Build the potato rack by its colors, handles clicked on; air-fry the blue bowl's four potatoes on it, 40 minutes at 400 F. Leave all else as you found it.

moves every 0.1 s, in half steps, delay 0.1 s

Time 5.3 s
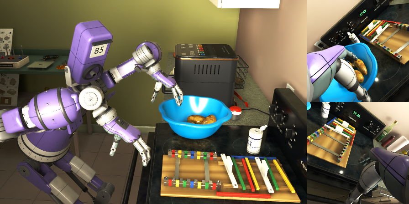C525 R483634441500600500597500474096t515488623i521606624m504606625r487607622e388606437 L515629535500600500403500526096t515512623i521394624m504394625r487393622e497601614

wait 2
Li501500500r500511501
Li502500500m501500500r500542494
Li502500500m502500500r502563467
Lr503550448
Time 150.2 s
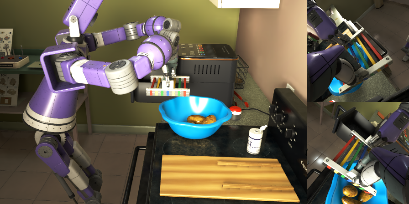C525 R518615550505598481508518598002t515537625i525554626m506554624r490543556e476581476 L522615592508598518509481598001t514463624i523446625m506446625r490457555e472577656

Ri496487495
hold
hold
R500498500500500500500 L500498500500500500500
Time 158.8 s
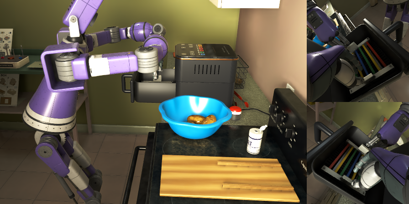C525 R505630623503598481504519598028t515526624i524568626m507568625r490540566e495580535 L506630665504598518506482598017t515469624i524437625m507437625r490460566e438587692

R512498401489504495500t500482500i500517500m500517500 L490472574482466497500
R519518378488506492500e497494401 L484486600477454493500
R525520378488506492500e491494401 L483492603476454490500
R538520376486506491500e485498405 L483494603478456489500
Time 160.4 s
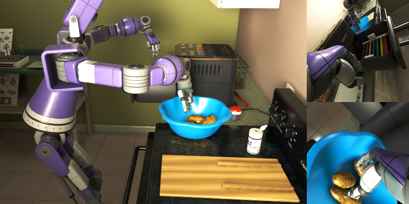C525 R540651551515589458519539590068t515505624i524587626m507588625r490540566e487589491 L501623697511599495456509590017t515469624i524437625m507437625r490460566e421589699

hold
hold
hold
R495512494500498500500e497498495
R493524489500496500500
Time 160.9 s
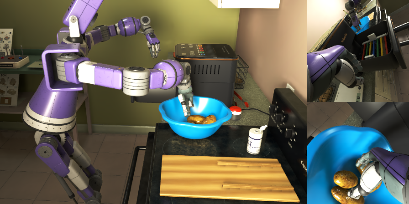C525 R540653551515589458519539590068t515505624i524587626m507588625r490540566e487590491 L501623697511599495456509590017t515469624i524437625m507437625r490460566e421589699

R493528487
R497526489
R501524490
R505524489
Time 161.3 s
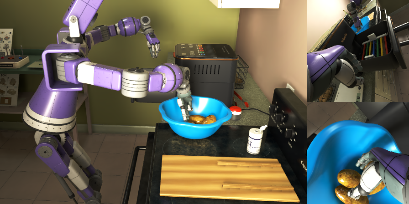C525 R539659548515589458517540590068t515505624i524587626m507588625r490540566e486592489 L501623697511599495456509590017t515469624i524437625m507437625r490460566e421589699

R505524489
R504524489
R504522489
R503520490
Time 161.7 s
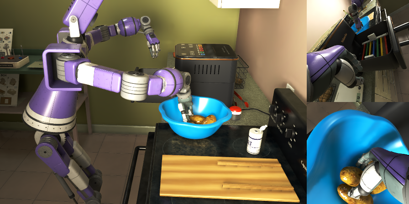C525 R540664546515589458517540590068t515505624i524587626m507588625r490540566e485594489 L501623697511599495456509590017t515469624i524437625m507437625r490460566e421589699

R502512494
R501506496
hold
Rt500505500i500495500m500494500
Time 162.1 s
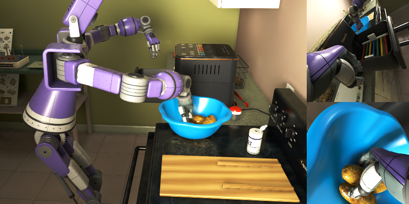C525 R540665545516589458517539590068t515505624i524587626m507588625r490540566e485595489 L501623697511599495456509590017t515469624i524437625m507437625r490460566e421589699

Rt500511500i500490500m500489500
Rt500512500i500489500m500488500
Rt500499500i500488500m500495500
Rt501499500i500501500m500500499
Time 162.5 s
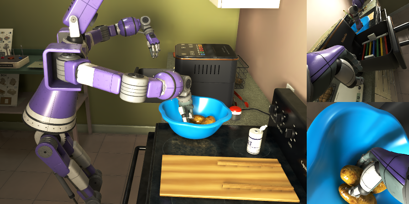C525 R540666545515589458517540590050t515514625i524577626m507579626r490540566e485595489 L501623697511599495456509590017t515469624i524437625m507437625r490460566e421589699

Rt501505500i500501500m500499499r500500498
Rt501509499i499500499m500498499r500500497
Rt501513499i499494499m500493499r500500497
Rt500513499i500492499m500491499r500500497
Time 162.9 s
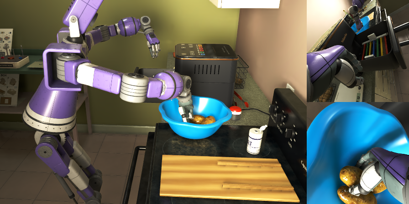C525 R540666545515589458517540590049t515514624i523577625m507579625r490540564e485595489 L501623697511599495457509590017t515469624i524437625m507437625r490460566e421589699

Rt500514498i500492499r500500497
Rt500515498i500492499m499491498r500500497
Rr500500497
Rr500501497
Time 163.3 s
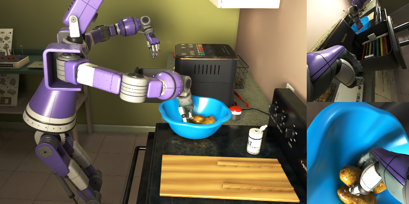C525 R540666545516589458517540590047t515514625i524576625m506577625r490540560e485595489 L501623697511599495456509590017t515469624i524437625m507437625r490460566e421589699

R499492504
R496478511
R495462517i499493499r500501498
R493450521
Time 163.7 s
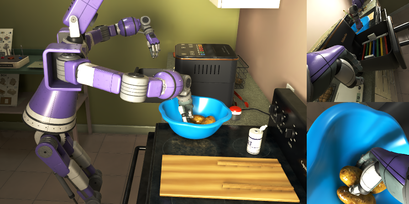C525 R540663546516589458517540590047t515514625i524575625m506577625r490541557e486594489 L501623697511599495456509590017t515469624i524437625m507437625r490460566e421589699

R491434522e506466508
R492414527e505456510
R485404535e505452512
R473408546e509456519
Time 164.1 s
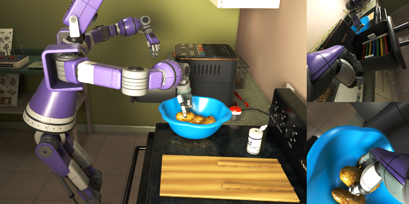C525 R538648551516589458517539590047t515514625i524576625m506577625r490542556e486586491 L501623697511599495456509590017t515469624i524437625m507437625r490460566e421588699

R453420563502492501500e510464522
R435450576506480502500e508478521
R419470586508474500500e509486524
R412484588508474500500e512490529
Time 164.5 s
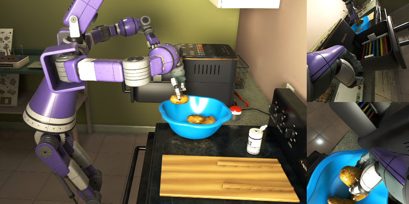C525 R528634565519590462509537592047t515514625i524576625m506577625r490542556e488580495 L501623697512599495456509590017t515469624i524437625m507437625r490460566e421588699

R410492589508474502500e516496536
R411490590508476500500e517492547
R412490594508474500500
R419490594508474500500
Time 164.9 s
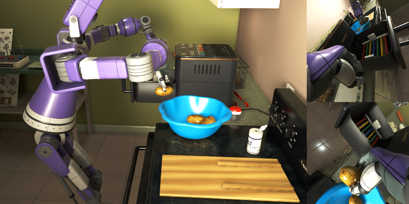C525 R510632583525592471493532594047t515514625i524576625m506577625r490542556e492579504 L501623697511599495457509590017t515469624i524437625m507437625r490460566e421588699

R429490601510474503500
R445488609510474501500
R468488618512486502500e512496596
R493486624513506500500e506492602
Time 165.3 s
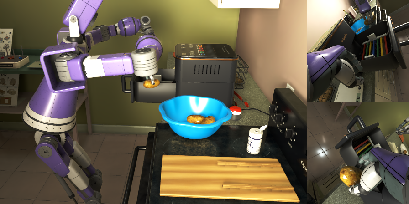C525 R497630605529594481475526593047t515514625i524576625m506577625r490542556e495579522 L501623697511599495456509590017t515469624i524437625m507437625r490460566e421589699

R520486619513522500500e498494600
R542486615513528500500e493498598
R558486610513528500500e487502596
R569488609511526499500e480506598
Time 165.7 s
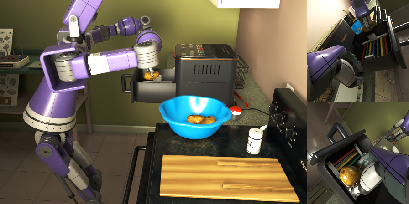C525 R501628630526595485489518598047t515514625i524576625m506577625r490542556e494578543 L501623697511599495456509590017t515469624i524437625m507437625r490460566e421589699

R567488600511526499500t499515498m501492498r500501500e474506597
R567492596511526499500e466508596
R554508575511522499500
R538532545
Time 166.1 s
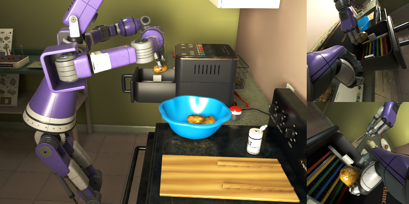C525 R514626650523596487506512599047t514514625i524575625m507577625r490543556e488580562 L501623697511599495456509590017t515469624i524437625m507437625r490460566e421589699

R525556520 L500500500
R517564505
R513560500
R511554499
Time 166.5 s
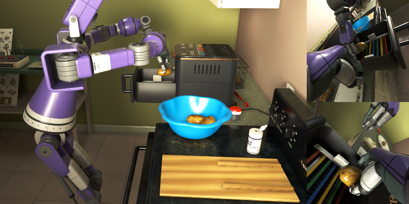C525 R518637655523597488509510599047t514514625i524575625m507577625r490543556e486588566 L501623697511599495456509590017t515469624i524437625m507437625r490460566e421589699

R509546499
R504538499
R503530499
R501526498
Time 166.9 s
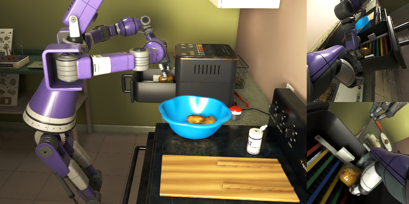C525 R520647655523597488509510599047t514514625i524575625m507577625r490543556e486593566 L501623697511599495456509590017t515469624i524437625m507437625r490460566e421589699

R502520501t500508499i500497500m500496499e499504502
Rt499500500i500499500m500499500e499498502
R500504500t501499500i500501500m500501500
Rt501499500i500502500m500502500
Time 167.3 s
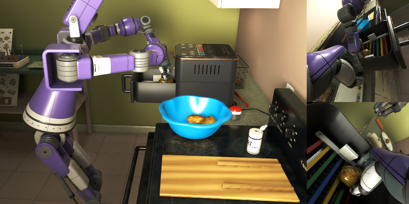C525 R520649655523597488509510599049t513512624i524575625m507577625r490543556e486593567 L501623697511599495457509590017t515469624i524437625m507437625r490460566e421589699

Rt501499500i500503500m500503500
Rt501498500i500503500m500503500
Rt501495500i500508500m500506500r500498504
Rt500497500r500499505
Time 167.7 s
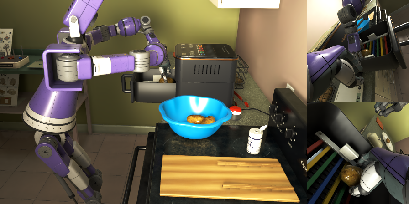C525 R520649655523597488509510599055t514510625i524579625m507581625r490543556e486593566 L501623697511599495457509590017t515469624i524437625m507437625r490460566e421589699

Rt500499500m499503500r500499505
Ri500501500r500499505
Rr500499505
Rr500499504
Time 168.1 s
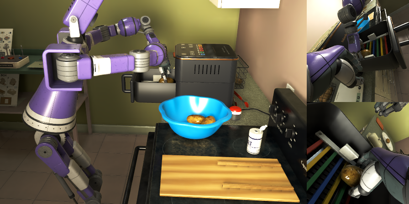C525 R520649655523597488509510599062t515508624i524585625m506585625r490541563e486593566 L501623697511599495456509590017t515469624i524437625m507437625r490460566e421589699

hold
hold
R498484499
R496466501
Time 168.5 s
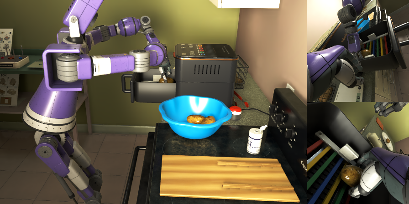C525 R520649655523597488509510599062t515508624i524585625m506585625r490540566e486593566 L501623697511599495456509590017t515469624i524437625m507437625r490460566e421589699

R494440500
R492422500
R490412497
R489414488i500501500m500501500e504448487
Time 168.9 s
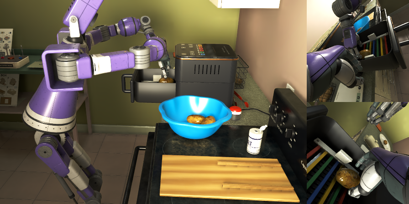C525 R519636655523597488509510599062t515508624i524585625m506585625r490540566e487586565 L501623697511599495456509590017t515469624i524437625m507437625r490460566e421589699

R485442454498502499500e520456448
R482472415497502501500e536468411
R480500387497502503500
R481510379497502503500
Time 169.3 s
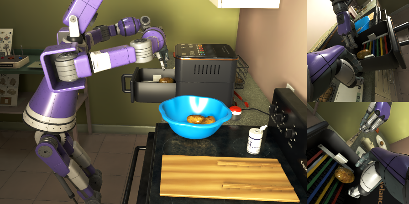C525 R515626643523596487510511599062t515508624i524586626m506585625r490540566e492579549 L501623697511599495456509590017t515469624i524437625m507437625r490460566e421589699

R479512378496502501500
R482514377495504503500e512496380
R490516376e503498384
R504516373495502503500e494504383
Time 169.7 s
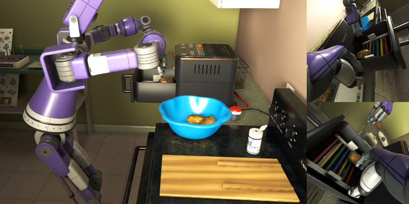C525 R511628618522596485512513598063t515508624i524586626m506585625r490540566e495578525 L501623697511599495456510590017t515469624i524437625m507437625r490460566e421589699

R516514375495502503500e486510389
R528516377e479514393
R540514383497502503500e474514402
R549514388495504503500e472512416
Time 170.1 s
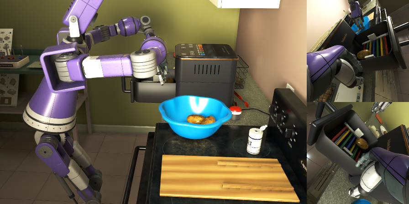C525 R515631593521596483513515598063t515508624i524586626m506585625r490540566e491581503 L501623697512599495457509590017t515469624i524437625m507437625r490460566e421588699

R562512389495504503500
R568510395
R569512398497502503500
R571510400496502501500
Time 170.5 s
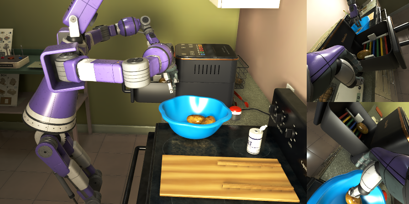C525 R527633571520596481514517598063t515508624i524586626m506585625r490540566e485584489 L501623697511599495456509590017t515469624i524437625m507437625r490460566e421588699

R571512399496502501500e481506467
R569516400496502501500
R559530411
R548546427
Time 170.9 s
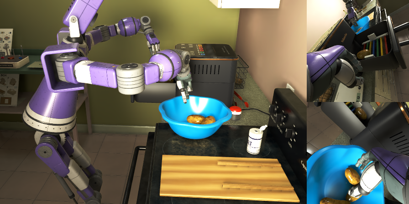C525 R541636550518596478515519597063t515508624i524586626m506585625r490540566e482587483 L501623697511599495456509590017t515469624i524437625m507437625r490460566e421589699

R534568446
R519574464
R508564481
R503546490 L500500500
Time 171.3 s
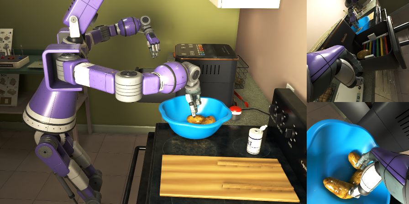C525 R547650540518596478515520597063t515508624i524586626m506585625r490540566e481593482 L501623697511599495456509590017t515469624i524437625m507437625r490460566e421589699

R501524496e499502502
R501508498
hold
hold
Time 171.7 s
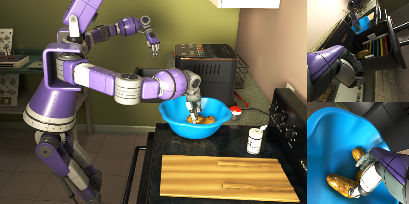C525 R548654539519596478515520597063t515508624i524586626m506586625r490540566e481594482 L501623697511599495456509590017t515469624i524437625m507437625r490460566e421588699

R500506500489498501500
R501512498479496502500
R503522497472492502500
R504528495472492502500
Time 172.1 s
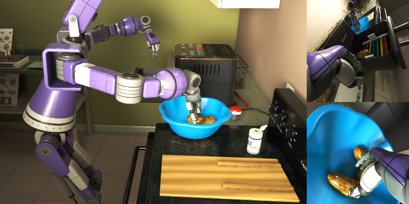C525 R548656538518593469513529595063t515508624i524586626m506586625r490540566e483593485 L501623697511599495456509590017t515469624i524437625m507437625r490460566e421588699

R503532490480494502500
R504528489492498500500
R505528485498500499500
R506528487
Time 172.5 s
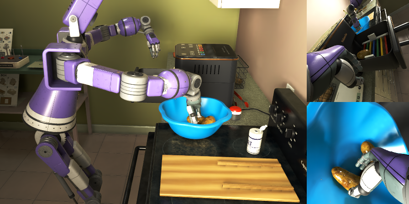C525 R549662536519589459510539591063t515508624i524586626m506586625r490540566e485595488 L501623697511599495457509590017t515469624i524437625m507437625r490460566e421588699

R505526489
R505522491
R504514493
hold
